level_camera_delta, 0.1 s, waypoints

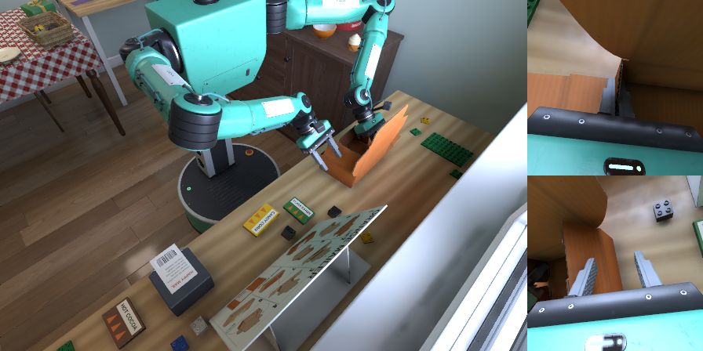R 202 699 635, 57 74 -37, -73 24 -64, 55. L 417 778 764, 48 70 -53, -74 -1 -67, 2. Base. Camera 804, -2 77 64, 100 2 0

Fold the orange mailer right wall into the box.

R553522490514499484501 L500505500499500499498 B500500500
